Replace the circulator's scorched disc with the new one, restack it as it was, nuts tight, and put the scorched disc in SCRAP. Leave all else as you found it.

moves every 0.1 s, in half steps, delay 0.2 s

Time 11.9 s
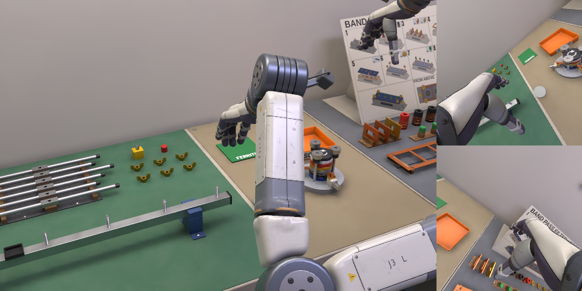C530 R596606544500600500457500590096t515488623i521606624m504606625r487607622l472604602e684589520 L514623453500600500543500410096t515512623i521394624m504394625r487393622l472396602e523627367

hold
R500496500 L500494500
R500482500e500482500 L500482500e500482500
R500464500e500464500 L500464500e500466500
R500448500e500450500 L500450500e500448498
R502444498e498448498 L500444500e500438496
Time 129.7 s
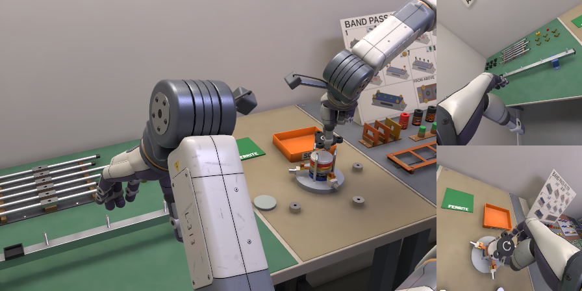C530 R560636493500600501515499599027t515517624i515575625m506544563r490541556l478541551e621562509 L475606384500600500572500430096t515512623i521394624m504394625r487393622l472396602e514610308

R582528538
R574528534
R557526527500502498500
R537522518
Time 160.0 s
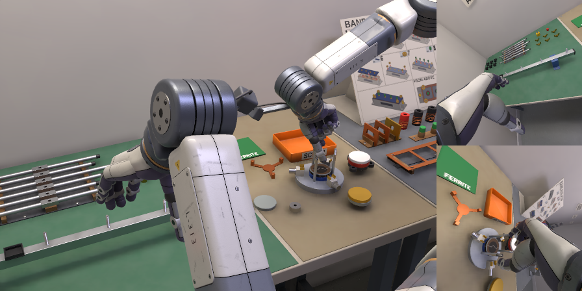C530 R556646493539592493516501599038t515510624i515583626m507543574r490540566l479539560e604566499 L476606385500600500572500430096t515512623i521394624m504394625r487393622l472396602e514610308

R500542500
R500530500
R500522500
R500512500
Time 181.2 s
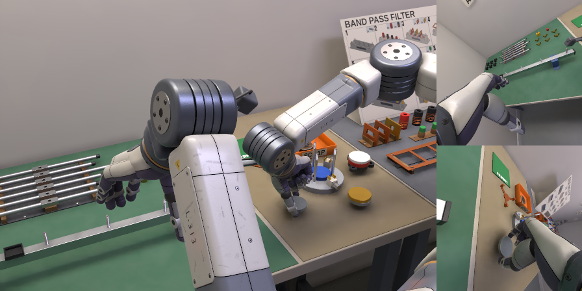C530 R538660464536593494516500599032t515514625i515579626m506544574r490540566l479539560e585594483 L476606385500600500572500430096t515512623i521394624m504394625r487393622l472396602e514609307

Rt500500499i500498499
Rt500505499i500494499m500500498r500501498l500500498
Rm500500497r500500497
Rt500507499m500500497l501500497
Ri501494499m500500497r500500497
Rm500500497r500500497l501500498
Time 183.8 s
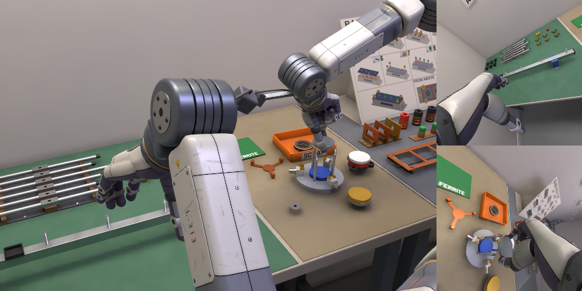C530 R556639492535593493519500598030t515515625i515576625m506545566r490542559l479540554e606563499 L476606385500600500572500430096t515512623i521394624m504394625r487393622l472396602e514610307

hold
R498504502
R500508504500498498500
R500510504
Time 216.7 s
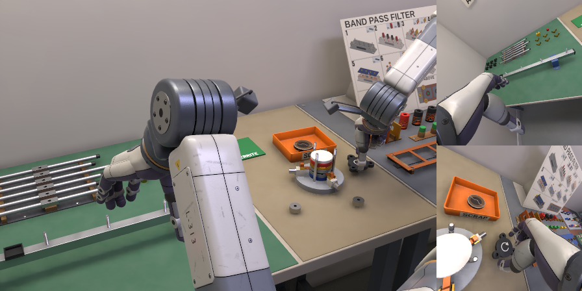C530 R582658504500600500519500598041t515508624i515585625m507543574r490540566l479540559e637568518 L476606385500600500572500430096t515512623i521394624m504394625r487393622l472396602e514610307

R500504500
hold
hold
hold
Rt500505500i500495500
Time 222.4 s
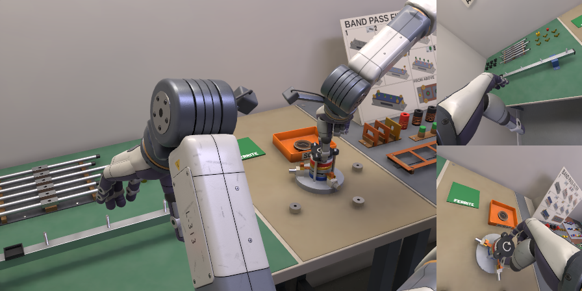C530 R557645493500600500510500599028t515516624i515574625m507545563r490543556l478542551e618562507 L476606385500600500572500430096t515512623i521394624m504394625r487393622l472396602e514610307

hold
hold
hold
Rt501505500i501496500
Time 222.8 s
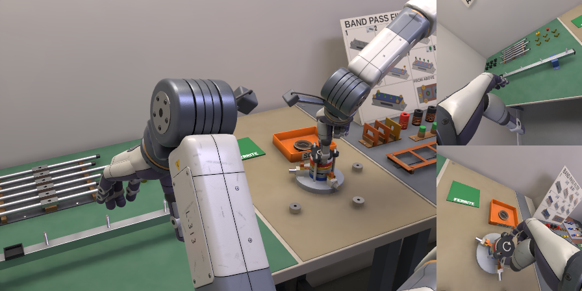C530 R557646493500600500510500599028t515516624i515574625m507545563r490543556l478542551e618563507 L476606385500600500572500430096t515512623i521394624m504394625r487393622l472396602e514610307

Rt500499500i500499500
Rt500498500i500502500
Rt500496500i500504500
Rt500491500i500511500m500499503r500499502l500499501
Rt500493500i500510500m500499506r500497503l500498504
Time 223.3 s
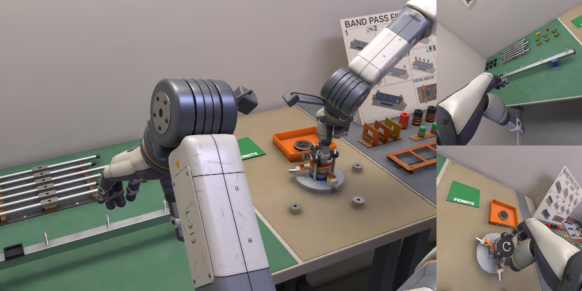C530 R557646493500600500510500599030t515514625i515575626m507545563r490543556l478542551e618563507 L476606385500600500572500430096t515512623i521394624m504394625r487393622l472396602e514610307

Rt500496500i500507500m500500507r500499505l500499503
Ri500502500m500500506r500499503l501499505
R500490500t500501500m500500506r500500502l501499504
R500474500r500500502l501499504
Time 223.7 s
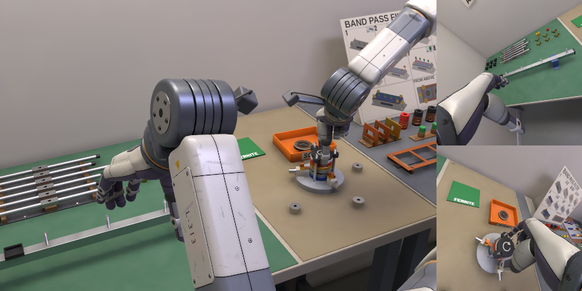C530 R557646493500600500510500599042t515507625i515585626m507544568r490541559l478540554e618563507 L476606385500600500572500430096t515512623i521394624m504394625r487393622l472396602e514610307

R500462500r500500502
R500458500r500500502l500500502
R502470500r500500502
R500484500r500500502
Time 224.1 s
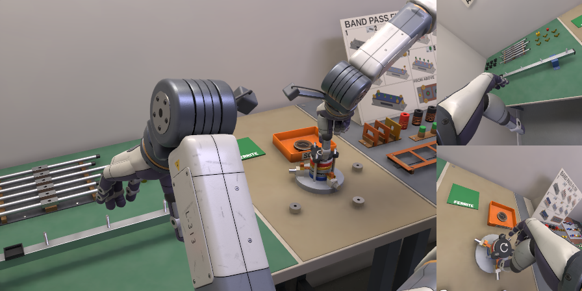C530 R557642493500600500510500599041t515508625i515586626m507543574r490541562l479539558e619561507 L476606385500600500572500430096t515512623i521394624m504394625r487393622l472396602e514610307

Rr500500502
hold
Rr500499501
hold
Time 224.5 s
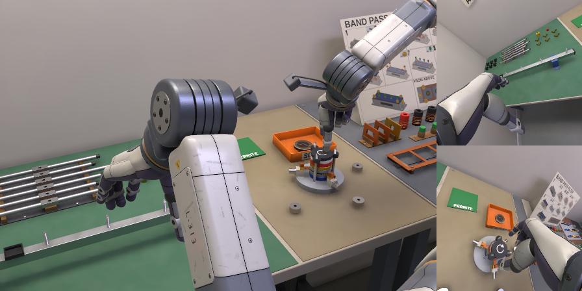C530 R557638492500600500510500599041t515508625i515586626m507544574r490541565l478539560e620559507 L476606385500600500572500430096t515512623i521394624m504394625r487393622l472396602e514610307

Rt500498500i501503500m499500504
Rt500492500i503509500m499504522
Rt500485500i506514500m498527544
Rt500482499i506514500m500552546
Ri506511498m499557529
Rm502537508
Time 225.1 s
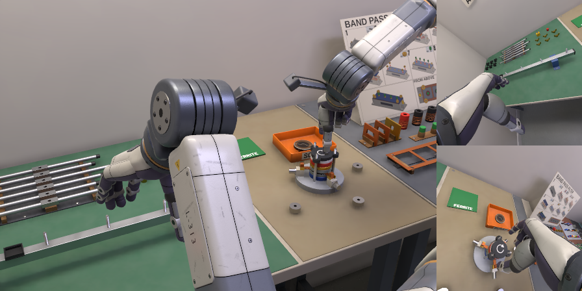C530 R557638492500600500510500599055t515501625i518594626m505547596r490540566l479539560e620559507 L476606385500600500572500430096t515512623i521394624m504394625r487393622l472396602e514610307

Ri502503499m501519500
hold
Rm501504500
hold
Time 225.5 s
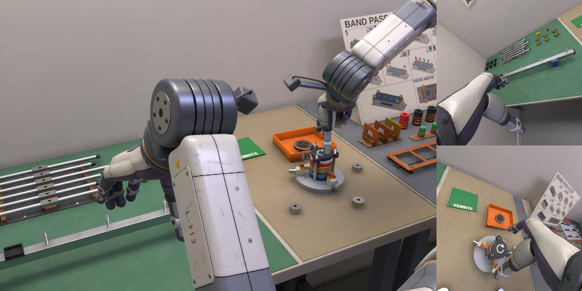C530 R557638492500600500510500599096t515489623i523602626m506602625r490540566l479539560e620559507 L476606385500600500572500430096t515512623i521394624m504394625r487393622l472396602e514610307

R500494500t500511501i500493500m500493500
R498476498500498500500t500516501i500488500m500488500
R494460490500492500500t500515501i500488500m500488500
R485466475500480500500t500512500i500489500m500488500e503476486
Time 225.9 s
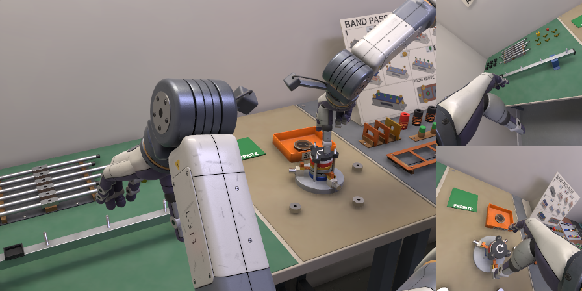C530 R557637492500600500510500599093t515494624i524600626m506603625r490540566l479539560e620559506 L476606385500600500572500430096t515512623i521394624m504394625r487393622l472396602e514610307

R476486463500470500500t500513500i500487500m500488500
R470508454500464500500t500514500i500487500m500488500
R470524454500462500500t500512500i500488500m500488500
R470532454500460500500t500510500i500488500m500488500
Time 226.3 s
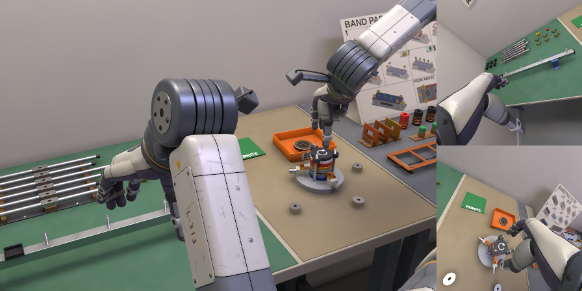C530 R554632488500600500498500600064t515508624i524587625m506589625r490540566l479539560e621555504 L476606385500600500572500430096t515512623i521394624m504394625r487393622l472396602e514610307

R470532452500460502500t500508500i500490500m500488500
R470532452500462502500t500502500i500495500m500495500
R472532453500462500500t500503500i500497500m500495500
R472534455500462500500i500498500m500498500
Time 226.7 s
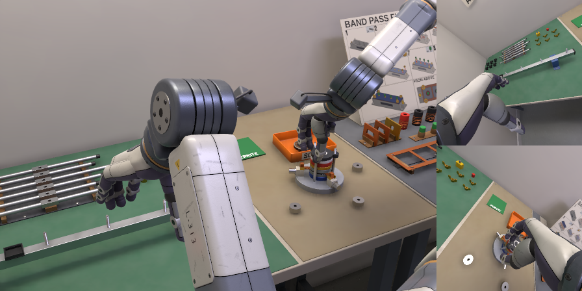C530 R547638478500600500468500595033t515523625i524570625m506573625r490540566l479539560e616558503 L476606385500600500572500430096t515512623i521394624m504394625r487393622l472396602e514609307

R470536456500462502500t501507498i500496499m500496499r500501498l500500498
R472550459498466502500t501502500i500499500m500498500r500501500l501500500
R478560465500470500500t500499500i500501500r500500501
R485562475500480500500t500497501l500500501
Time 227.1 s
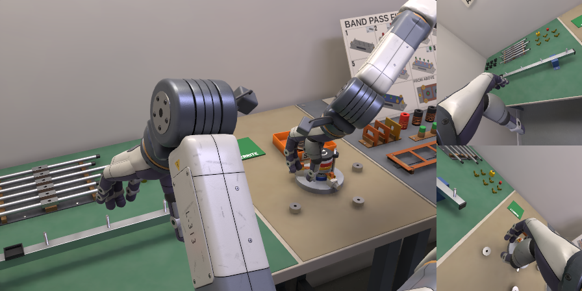C530 R541645468500600500444499583026t515527624i524567625m506569625r490540565l478539559e610562501 L476606385500600500572500430096t515512623i521394624m504394625r487393622l472396602e514609307

R493550490
R498528498
hold
hold
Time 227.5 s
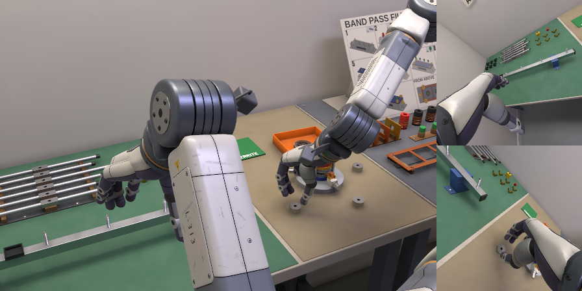C530 R539656464500600500435500576029t515525624i524568625m506568625r490540566l478539560e605569500 L476606385500600500572500430096t515512623i521394624m504394625r487393622l472396602e514609307

hold
R500508498
R500514496
R502518496
R502518498e496522506
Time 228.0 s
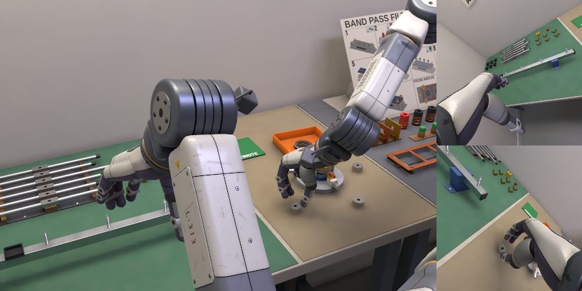C530 R539657464499600500435500576029t515525625i524568625m506568625r490540566l478539560e604570500 L476606385500600500572500430096t515512623i521394624m504394625r487393622l472396602e514610307

R500518500e498528510
R500518500e499532512
R500512500e500518506
hold
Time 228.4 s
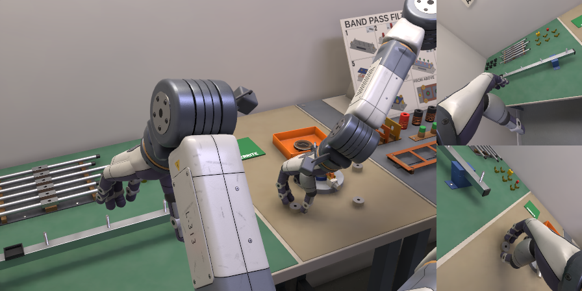C530 R539661464500600500435500576029t515525625i524568625m506568625r490540566l478539560e603574501 L476606385500600500572500430096t515512623i521394624m504394625r487393622l472396602e514610307

hold
hold
hold
Rt500506500i500496500m500495500
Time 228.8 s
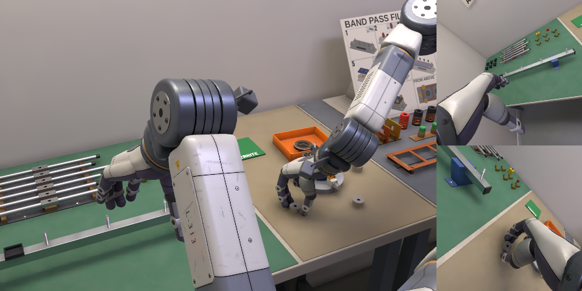C530 R539662464500600500435500576029t515525625i524568625m506568625r490540566l478539560e603576502 L476606385500600500572500430096t515512623i521394624m504394625r487393622l472396602e514609307

hold
Rt500506500i500495500m500495500
Rt500505500i500495500m500495500
Rt500500499i500495500m500499500
Rt500505499i500499500m500498499
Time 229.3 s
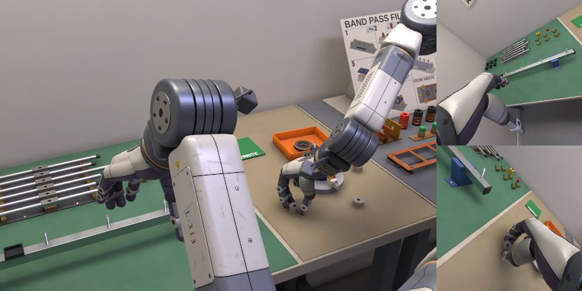C530 R539662464500600500435500576020t515529625i524565625m506564626r490540566l478539560e603576502 L476606385500600500572500430096t515512623i521394624m504394625r487393622l472396602e514609307

Rt501511497i499498499m500496498r500500498l501500498
Rt501517495i499496498m500494497r500500497
Ri499494497l501501497
Ri499492498m500492497r500500497
